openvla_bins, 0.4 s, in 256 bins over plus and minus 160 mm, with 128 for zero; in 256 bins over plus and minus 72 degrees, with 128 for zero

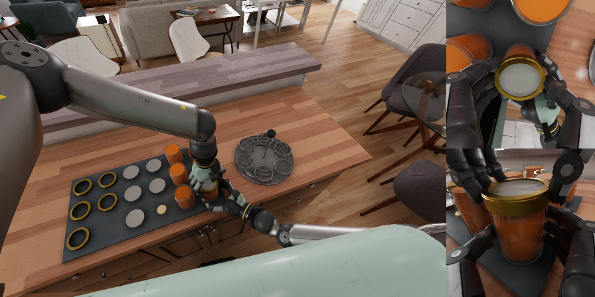R -48 167 729, -83 -36 43, 55 -67 49, 63, tips 0 -41 145, 23 40 147, 0 39 147, -23 39 147. L -54 126 683, 0 59 81, 88 -38 28, 66, tips 0 41 145, 23 -35 146, 0 -42 147, -23 -37 147. Base. Camera 738, 0 -59 -80

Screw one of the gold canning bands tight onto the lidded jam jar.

128 128 128 128 128 128 96 128 128 128 128 128 128 128 128 128 128 128 128 129 129 128 128 175 192 103 128 128 128 128 128 128 128 128 128 128 128 128 128 128 128
